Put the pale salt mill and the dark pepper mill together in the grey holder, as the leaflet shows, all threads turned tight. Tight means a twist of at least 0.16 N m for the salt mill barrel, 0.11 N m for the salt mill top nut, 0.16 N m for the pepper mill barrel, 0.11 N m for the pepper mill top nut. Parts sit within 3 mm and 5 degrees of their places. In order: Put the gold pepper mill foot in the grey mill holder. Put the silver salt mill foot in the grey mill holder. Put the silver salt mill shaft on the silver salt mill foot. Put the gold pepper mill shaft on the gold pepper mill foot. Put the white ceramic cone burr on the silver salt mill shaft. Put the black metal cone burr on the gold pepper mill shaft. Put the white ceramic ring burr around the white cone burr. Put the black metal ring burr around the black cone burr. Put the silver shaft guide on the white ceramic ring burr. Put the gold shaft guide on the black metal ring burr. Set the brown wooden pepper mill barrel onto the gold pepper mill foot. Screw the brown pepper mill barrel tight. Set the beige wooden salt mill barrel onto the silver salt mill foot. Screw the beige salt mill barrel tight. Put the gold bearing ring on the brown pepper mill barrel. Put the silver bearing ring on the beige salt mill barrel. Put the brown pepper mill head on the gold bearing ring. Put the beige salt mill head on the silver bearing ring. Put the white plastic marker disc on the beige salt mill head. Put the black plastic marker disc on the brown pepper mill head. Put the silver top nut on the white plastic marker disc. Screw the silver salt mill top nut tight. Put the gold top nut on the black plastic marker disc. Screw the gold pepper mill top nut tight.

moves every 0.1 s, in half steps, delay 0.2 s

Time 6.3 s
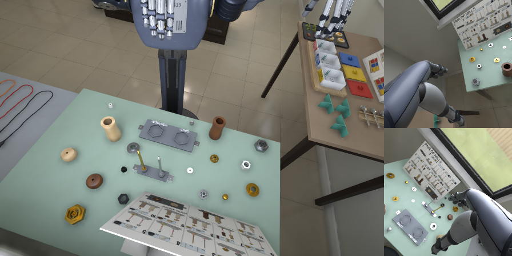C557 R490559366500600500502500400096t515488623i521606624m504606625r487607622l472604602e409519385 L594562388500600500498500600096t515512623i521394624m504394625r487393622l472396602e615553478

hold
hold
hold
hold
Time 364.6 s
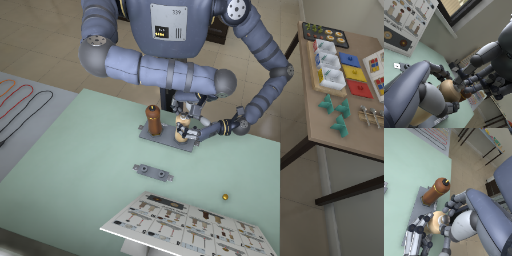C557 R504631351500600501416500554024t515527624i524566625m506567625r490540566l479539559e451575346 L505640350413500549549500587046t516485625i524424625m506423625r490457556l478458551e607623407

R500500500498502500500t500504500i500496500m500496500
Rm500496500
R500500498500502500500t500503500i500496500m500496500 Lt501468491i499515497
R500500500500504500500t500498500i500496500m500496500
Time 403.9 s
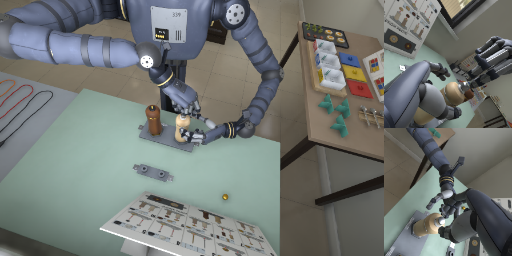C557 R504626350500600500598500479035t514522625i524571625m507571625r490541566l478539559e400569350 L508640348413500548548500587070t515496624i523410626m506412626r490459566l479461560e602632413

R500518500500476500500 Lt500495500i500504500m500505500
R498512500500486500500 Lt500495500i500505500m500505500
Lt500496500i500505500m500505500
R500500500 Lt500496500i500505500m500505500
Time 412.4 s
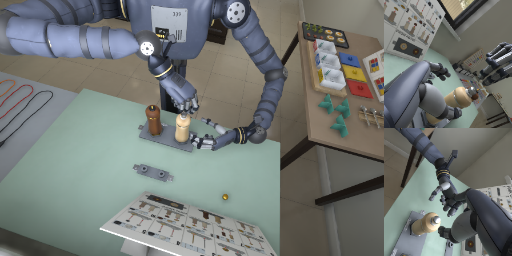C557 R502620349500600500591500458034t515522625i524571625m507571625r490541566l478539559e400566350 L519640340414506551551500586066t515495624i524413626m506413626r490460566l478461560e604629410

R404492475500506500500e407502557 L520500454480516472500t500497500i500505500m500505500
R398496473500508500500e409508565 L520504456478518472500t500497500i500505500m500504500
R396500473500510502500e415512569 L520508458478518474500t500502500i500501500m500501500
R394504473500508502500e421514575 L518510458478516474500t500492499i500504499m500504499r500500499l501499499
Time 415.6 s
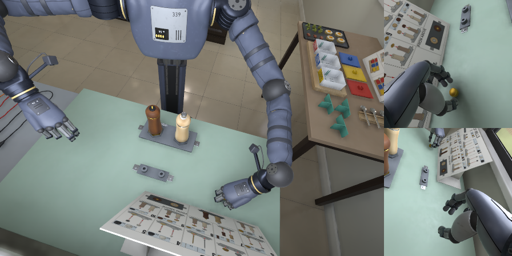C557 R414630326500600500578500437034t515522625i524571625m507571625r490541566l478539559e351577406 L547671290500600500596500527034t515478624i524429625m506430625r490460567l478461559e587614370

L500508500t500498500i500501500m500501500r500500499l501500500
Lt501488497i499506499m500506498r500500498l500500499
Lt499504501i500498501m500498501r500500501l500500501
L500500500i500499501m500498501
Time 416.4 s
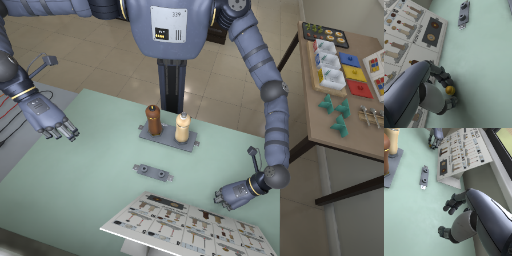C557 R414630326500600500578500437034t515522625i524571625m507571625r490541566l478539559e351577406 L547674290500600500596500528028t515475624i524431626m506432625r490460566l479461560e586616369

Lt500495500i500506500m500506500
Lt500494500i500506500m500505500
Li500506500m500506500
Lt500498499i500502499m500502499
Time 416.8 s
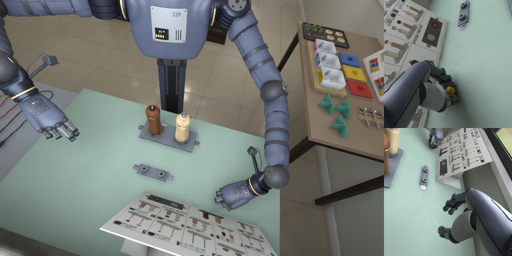C557 R414630326500600500578500437034t515522625i524571625m507571625r490541566l478539559e351577406 L547674290500600500596500528016t515469625i524439626m506438626r490460566l479461560e586616369

Lt501494497i499503498m500503498r500500499l500500499
Lt501489496i499504498m500504497r500500497l500500497
Lt501487496i499505498m500505497l501500497
Lt501489497m500505498r500500497
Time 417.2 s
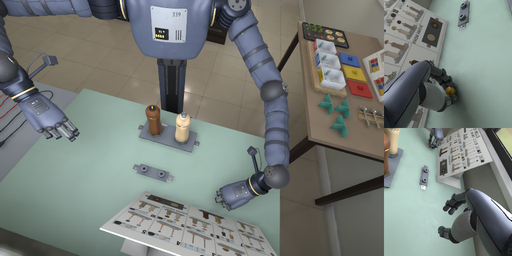C557 R414630326500600500578500437034t515522625i524571625m507571625r490541566l478539559e351577406 L547674290500600500596500527013t515469624i524441625m506440625r490460566l479461559e586616369

Lr500500497l501499497
hold
Lr500500497
Lr500500497l500500498
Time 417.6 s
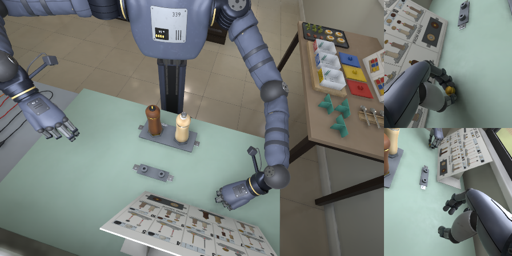C557 R414630326500600500578500437034t515522625i524571625m507571625r490541566l478539559e351577406 L547674290500600500596500528012t515468624i524441625m506440625r490460562l479460555e586616369

R502498500t500496500i500504500m500504500 L500498500
R514492506510502492500t500487500i500513500m500513500 L498488502r500499497l500500498e510490500
R526488512520506482500t500480500i500521500m500521500 L496474506
R534490514526508476500t500477500i500521500m500523500e504494484 L484462518500502500500e514492504
R538498516526508476500i500515500 L468454530500506502500r500499499l500499499e522492512
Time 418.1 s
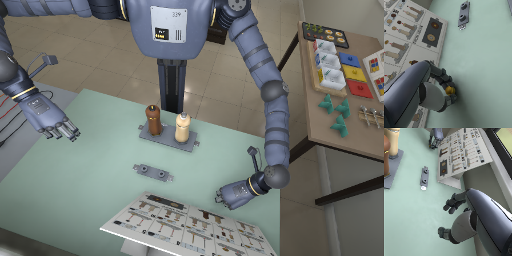C557 R415629327502600503577500437042t515519625i524575625m507575625r490541566l478539559e351577405 L546673290500600500596500527012t515468624i524441625m506440625r490460559l479460553e586615369

R538504516526508476500i500508500 L452446544500508502500
R538510518526508474500 L441440553500508500500
R538510518526508474500 L435438559502510500500r499499499l500499499
R538512518526508474500 L433442561502510500500
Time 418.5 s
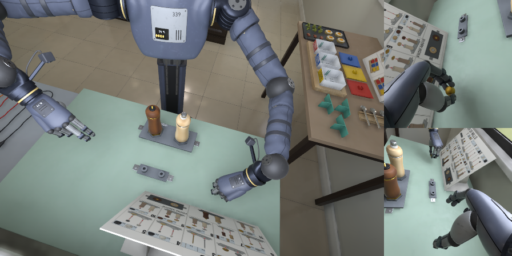C557 R424628331520596521573500432087t515496625i524597625m507598625r490541566l478539559e352577402 L540664296500600500597500524012t515468624i524441625m506440625r490459557l479459552e591613372

R538514518526508474500 L431442561500510500500
R536516518524508474500e504508488 L431444563500510500500
R536516518524508472500 L431446563502510500500
R538514518524508472500 L431446563502510502500
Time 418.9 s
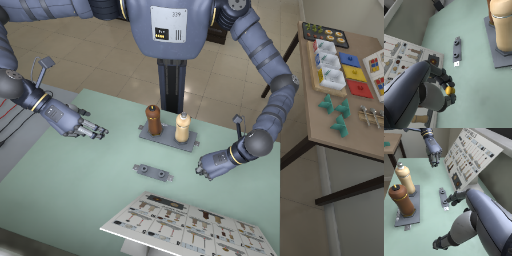C557 R433630335539584537569500428088t515495625i524599626m507598625r490541566l478539559e353579399 L526651309501600500599500517012t515468624i524441625m506440625r490458556l478458551e595611374

R538518518524508472500 L429448565502510502500
R538518518522508472500 L429450565500510500500
R536518518522510472500 L427450565500510500500
R536520520522510472500 L427452565502510500500
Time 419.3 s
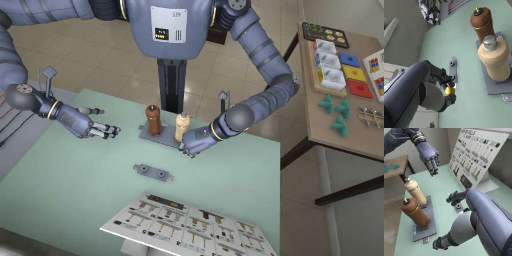C557 R441633340556567549565500424088t515495625i524599626m507598625r490541566l478539559e354582397 L511639322500600500599500510012t515468624i524441625m506440625r490458556l478458551e593610371

R538520520522508470500 L427454565502510500500e462486466
R538518520520508470500e508546500 L427456565500510500500e460486466
R538518520520508472500e510556506 L431460563500510502500e454486466
R540518524520508472500e512570516 L433464561502508502500
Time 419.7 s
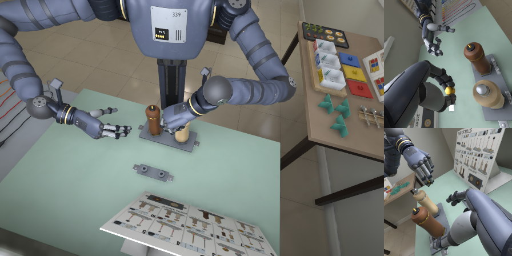C557 R450636344572544554560500420088t515495625i524599626m507598625r490541566l478539559e355589396 L495629336501600500600499503012t515468624i524441625m506440625r490458556l478458551e587608365

R540516524520508470500e516580524 L441472555502508500500
R540516524518508470500e522588532 L450480548500506500500
R536514520516508472500e524582534 L460488538500506500500
R530510518514506476500e524568530 L470494528
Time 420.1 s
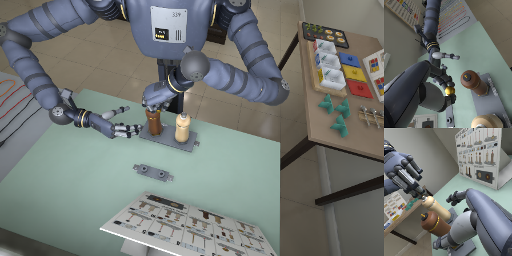C557 R459639349582520554555500417088t515495625i524599626m507598625r490541566l478539559e358603398 L481622349501600500600500496012t515468624i524441625m506440625r490458556l478458551e576605358

R518506512510504486500e516540520 L484498516
R508502504504502494500e506514508
hold
hold
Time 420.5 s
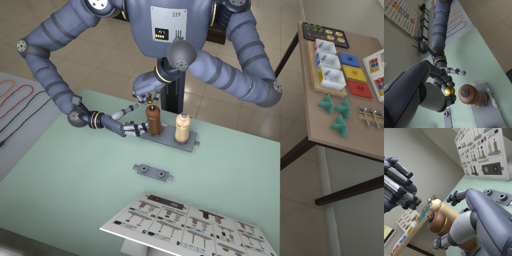C557 R465640352586501552552500414088t515495625i524599626m507598625r490541566l478539559e362617405 L474620355501600500600499493012t515468624i524441625m506440625r490458556l478458551e570604355

hold
hold
R514500510t500504500i500495500m500495500e504510506
R530500518e510522510
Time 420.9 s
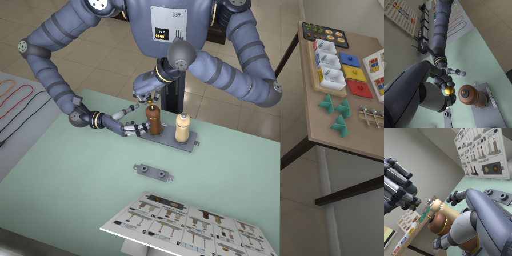C557 R465640352586500552552500414088t515495625i524599626m507598625r490541566l478539559e362617405 L475620355501600500600499494012t515468624i524441625m506440625r490458556l478458551e570604355

R536500522t500504500m500495500e512526512
R532500518t500504500i500496500m500495500e512524512
R526500516t500504500i500496500m500495500e512520510
R520500512i500496500m500495500e508514506
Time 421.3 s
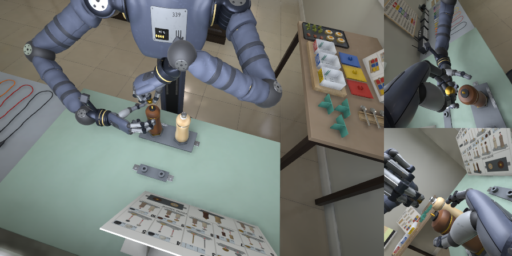C557 R471640356586500552552500414079t515500625i524593626m507593625r490541566l478539559e364620406 L475620355501600500600500494012t515468624i524441625m506440625r490458556l478458551e570604355

Rt500503500i500496500m500495500e504508504
Rt500503500i500496500m500495500
R500500500t500503500i500496500m500495500
Rt500503500i500496500m500495500
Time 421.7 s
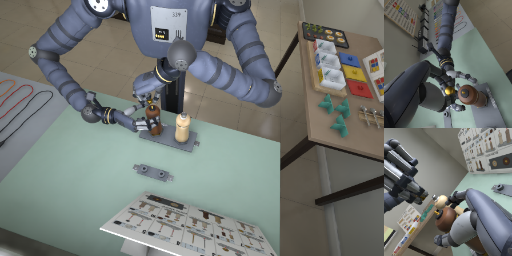C557 R474640358586500552552500414069t515504625i524588626m506587625r490541566l478539559e366624408 L475620355501600500600499494012t515468624i524441625m506440625r490458556l478458551e570604355

Rt500504500i500496500m500495500
Ri500495500m500495500
Rt500504500i500495500m500495500
Rt500504500i500495500m500495500
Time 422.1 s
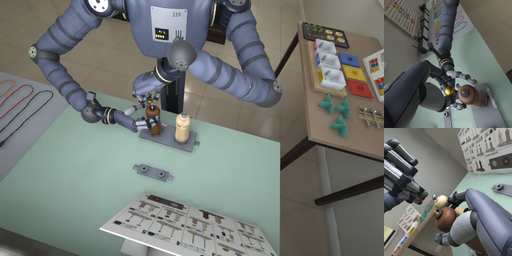C557 R474640358586500552552500414060t515508625i524583626m506581625r490541566l478539559e366624408 L475620355501600500600500494012t515468624i524441625m506440625r490458556l478458551e570604355

Rt500504500i500495500m500499500
Rt500504500i500495500m500501500
Rt500499500i500495500
Rt500511499i499495499m500494499r500500499l501500499
Rt501523496i499489498m499488497r500500497l501500497
Rt502533493i498485497m499484496
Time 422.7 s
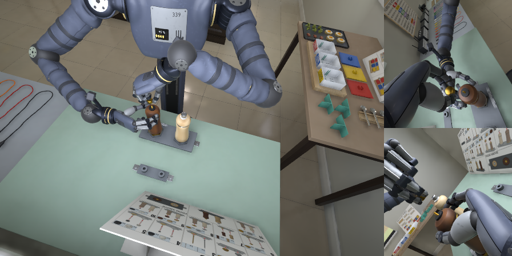C557 R474640358586500552552500414052t515511625i524577626m506578625r490541566l478539559e366624408 L475620355501600500600500494012t515468624i524441625m506440625r490458556l478458551e570604355

R500500500r500500497 L500502502
Rt503533492i498482496m500482495r500500497l501500498 L502508510
Rl501501498 L502516518498500500500
Rt502532492r500500497l500501498 L502524518
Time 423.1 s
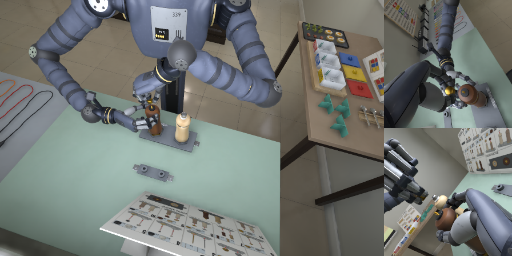C557 R474640358586500552552499414047t515514624i524576625m506576625r490540563l479539556e366624408 L475620355501600500600500494012t515468624i524441625m506440625r490458556l478458551e570604355

Rr500501497l500500498 L502528514498502500500
Rl500500498 L502526508
L500520502
Rr500501498l500501498 L500514500
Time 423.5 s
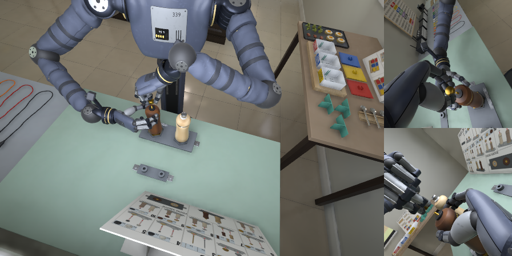C557 R474640358586500552552499414047t515514624i524576625m506576625r490541560l479540554e366624408 L475625359501600499600499493012t515468624i524441625m506440625r490458556l478458551e571607357

L500508500
L500506500
Rr500501498l500501499 L500506500
hold
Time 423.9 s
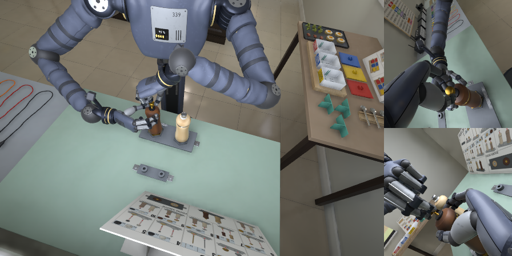C557 R474640358586500552552499414047t515514624i524576625m506576625r490542557l478541552e366624408 L475628359501600499600499493012t515468624i524441625m506440625r490458556l478458551e572609358

hold
L502490500
L500476498
L498466492
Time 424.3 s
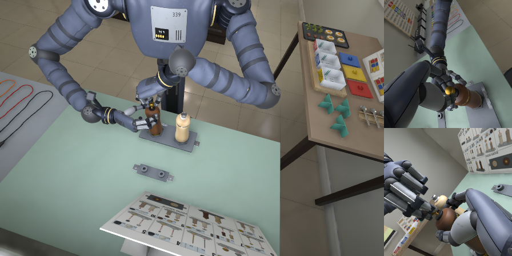C557 R474640358586500552552499414047t515514624i524576625m506576625r490543556l478541551e366624408 L475629359500600499600500493012t515468624i524441625m506440625r490458556l478458551e572609358

L498466488
L500472486
L500480488
L498490492
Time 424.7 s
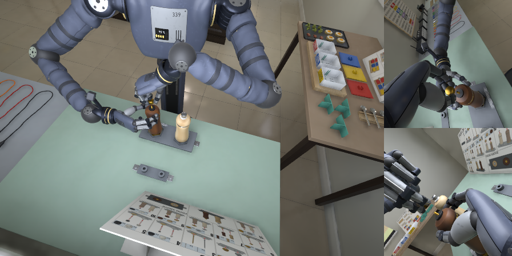C557 R474640358586500552552499414047t515514624i524576625m507576625r490543556l478541551e366624408 L475623358500600499600499493012t515468624i524441625m506440625r490458556l478458551e571606356

hold
L500500500
hold
L500502502
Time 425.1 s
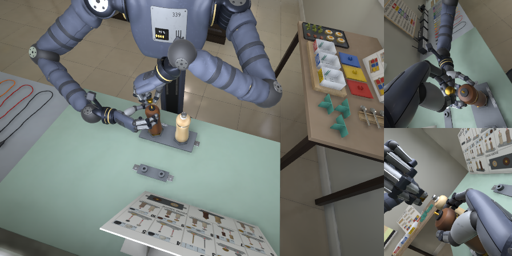C557 R474640358586500552552499414047t515514624i524576625m507576625r490543556l478541551e366624408 L475620356501600499600499493012t515468624i524441625m506440625r490458556l478458551e570604355

L500508508498498502500
L500516514
L500526516498500500500
L500528512498502500500
L500524504
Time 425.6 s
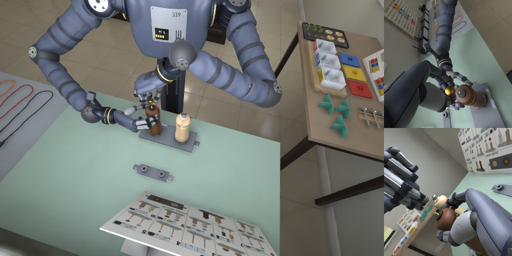C557 R474640358586500552552499414047t515514624i524576625m507576625r490543556l478541551e366624408 L475623358500600498600500494012t515468624i524441625m506440625r490458556l478458551e571606356

L500520502
L500514500
L502510500
L502508500
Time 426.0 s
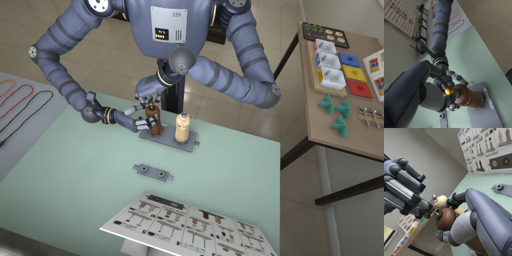C557 R474640358586500552552499414047t515514624i524576625m507576625r490543556l478541551e366624408 L475628359500600497600500493012t515468624i524441625m506440625r490458556l478458551e572609358

L500506500t500490497m500506498r500499500
hold
hold
hold
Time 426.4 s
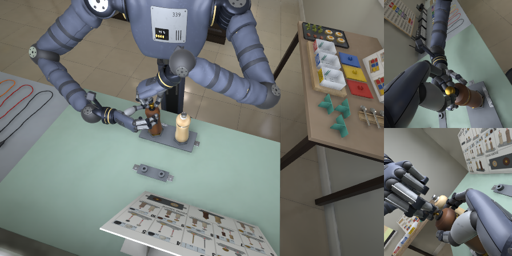C557 R474640358586500552552499414047t515514624i524576625m507576625r490543556l478541551e366624408 L475629359500600497600500493012t515468624i524441625m507440625r490458556l478458551e573610359

L500500500502500500500t500484495i498507498m499508496
L500500498506492500500t501483495i498508498m499509496
L500500498506456500500t501482494
L500500498502416498500i498509497
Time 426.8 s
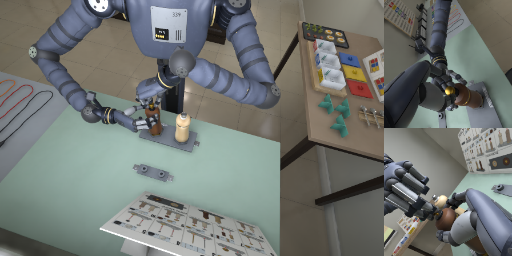C557 R474640358586500552552499414047t515514624i524576625m507576625r490543556l478541551e366624408 L475629359500600498600500493012t515467624i524441625m506440625r490457556l478458551e572610359

L500500502500398498500m500509496e474516498
L498500502498394500500
L498498500498392500500
L498498500500394500500e414488471
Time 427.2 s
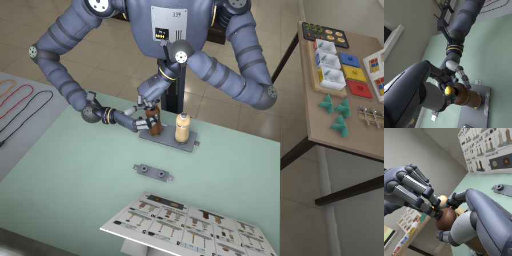C557 R474640358586500551551499414047t515514624i524576625m507576625r490543556l478541551e366624408 L475629359501600501586499550011t515467624i524441626m506440625r490457556l478458551e570612359

L498498500500406500500e420452461
L498500500500418498500e430412453
L500500502500422498500e432362451
L500500500500418498500e426336461
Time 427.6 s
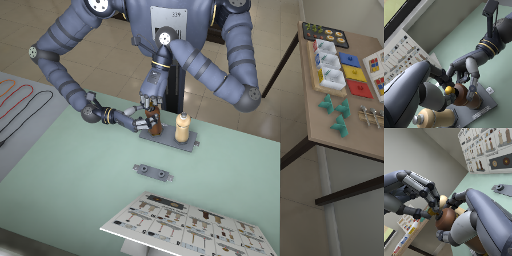C557 R474640358586500552552499414047t515514624i524576625m507576625r490543556l478541551e366624408 L474629359499600501531500595011t515467624i524441626m506440625r490457556l478458551e555610354

L502498498500412498500e420348481
L500498498500404498500e418380499
L500498500500400500500e422410511
L500500500500428500500e452452510
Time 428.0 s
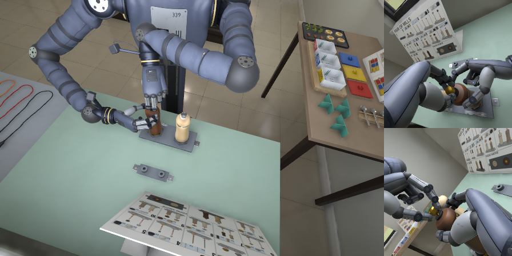C557 R474640358586500552552499414047t515514624i524576625m507576625r490543556l478541551e366624408 L475630358500600500470500595011t515467624i524441626m506440625r490457556l478458551e540580346

L500502500502470500500
L502504500
L502506500502504500500
L500504500500538500500
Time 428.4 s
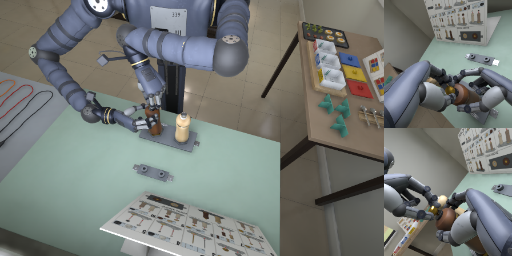C557 R474640358586500552552499414047t515514624i524576625m507576625r490543556l478541551e366624408 L474630358500600500434500575011t515467624i524441625m506440625r490457556l478458551e529568347

L500502500500580500500
L502500500500606500500e578492493
L502500500500612500500
L502502500500612500500
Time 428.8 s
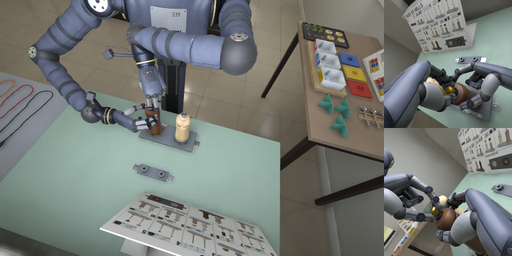C557 R474640358586500551551499414047t515514624i524576625m507576625r490543556l478541551e366624408 L474630358500600500467500594011t515467624i524441625m506441625r490457556l478458551e534566347

L500500500500614500500
L500500500502614502500e628490521
L502502500502612502500
L502500500500602502500e584484529
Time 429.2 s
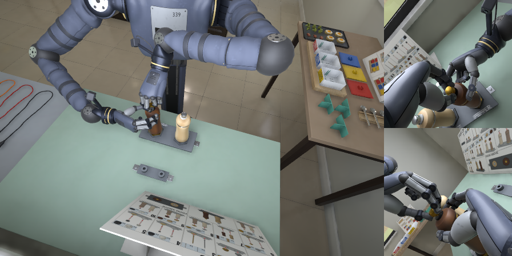C557 R474640358586500551551499414047t515514624i524576625m507576625r490543556l478541551e366624408 L474630359501600500547499588011t516467624i524441625m506441625r490457556l478458551e555565347

L502500500500590502500
L500502500502580502500
L498500498502572502500
L500500496502566502500
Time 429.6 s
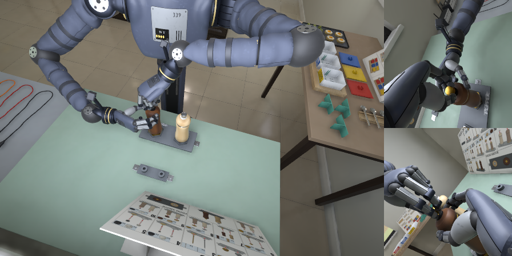C557 R474640358586500551551499414047t515514624i524576625m507576625r490543556l478541551e366624408 L475630359501600500594499535011t516467624i524441625m506441625r490457556l478458551e573561353

L500500496500564502500e502536494
L498500498500570502500e502586486
L500502500502580500500t499483495e490602484
L500502500502588500500
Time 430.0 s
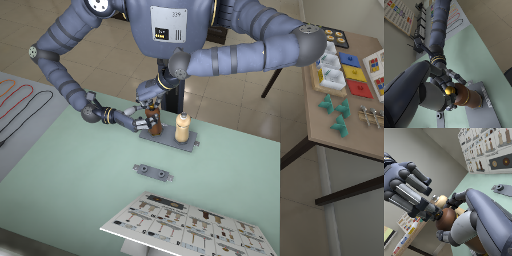C557 R474640358586500551551499414047t515514624i524576625m507576625r490543556l478541551e366624408 L475630358500600499599499486011t516467624i524441625m506441625r490457556l478458551e575561354

L500500500500598500500
L498500500500608500500e422534477
L498502500500612500500
L498502500500614500500e398508483
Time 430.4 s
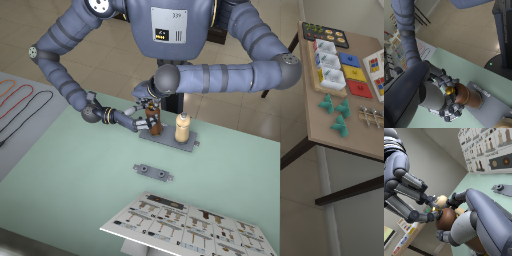C557 R474640358586500551551499414047t515514624i524576625m507576625r490543556l478541551e366624408 L475630358500600500569500428011t515467624i524441625m506441625r490457556l478458551e569578350

L500500500500614498500
L498500500500614498500e400488495
L498500500498612498500e404472499
L500500500498612498500
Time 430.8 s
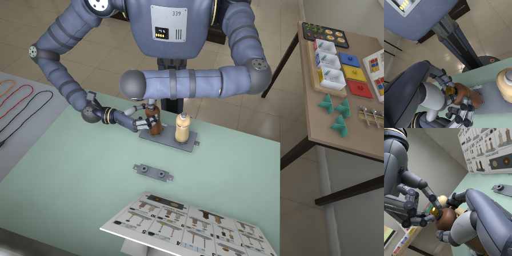C557 R474640358586500552552499414047t515514624i524576625m507576625r490543556l478541551e366623408 L475630358499600501493501400011t515467624i524441625m506441625r490457556l478458551e549581346

L500500500498614498500e428480507
L500500500498608500500e440472509
L500500500498572498500
L500500500498528498500
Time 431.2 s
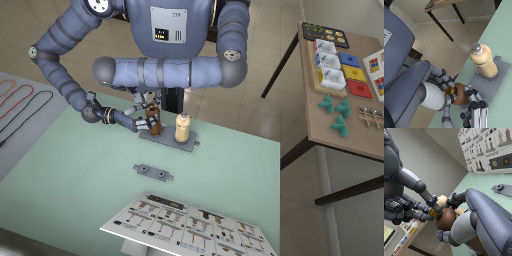C557 R474640358586500552552499414047t515514624i524575625m507576625r490543556l478541551e366624408 L474630358499600501422500438011t515467624i524441625m506441625r490457556l478458551e531577347

hold
hold
hold
Lt500486495i499507498m500506497
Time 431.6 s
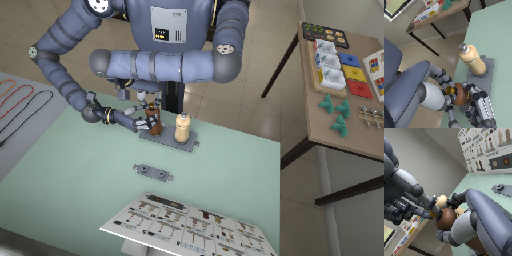C557 R474640358586500551551499414047t515514624i524575625m507576625r490543556l478541551e366624408 L475630358500600500410500456011t515467624i524441625m506441625r490457556l478458551e527574347

Lt500495498i500502499m500502499
L500500500500498500500t500501500i500499500m500499500
Lt500502500i500498500m500498500
Rt503533492m499482494 L500500500500498500500t500503500i499497500m500497500
L500500500500490500500t500504500i500496500m500496500
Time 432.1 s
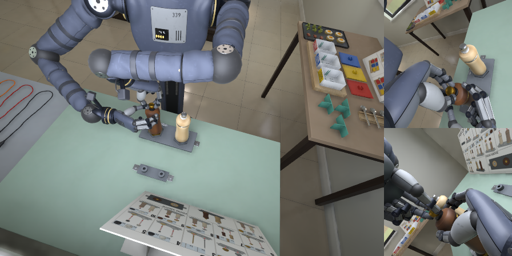C557 R474640358586500551551499414047t515514624i524575625m507576625r490543556l478541551e366624408 L475630358500600500411500455014t515469624i524440625m506439625r490457556l478458551e527574347

L502500500500452502500t500504500i500494500m500495500r500501504l500501501
L502500500500412502500t500502500i500496500l501502505e544514490
L502500500500392500500m500498500r500502507l500502504
L502500500500388500500l501502504e576512493
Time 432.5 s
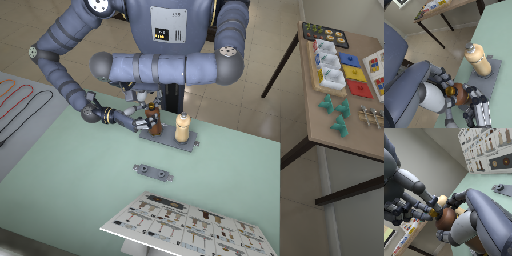C557 R474640358586500552552499414047t515514624i524576625m506576625r490543556l478541551e366624408 L474631359500600500424500435023t515473624i524435625m506435625r490458558l478459551e529575347

L500500500500386500500r500499503l500501504e588504495
L500498500500386500500r500500502l501500504
L502498500502388502500r500500502e600498507
L502500500500388502500
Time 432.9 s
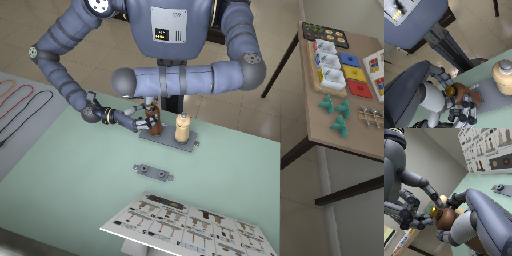C557 R474640358586500552552499414047t516514624i524575625m506576625r490543556l478541551e366624408 L474631358501600499496499400024t515473624i524434625m506433625r490459563l478461557e543577346

L502500500500386502500l500500501
L500500502500388502500r500501501e592468525
L500498500500400502500e570444525
L500498500500414502500e544424522
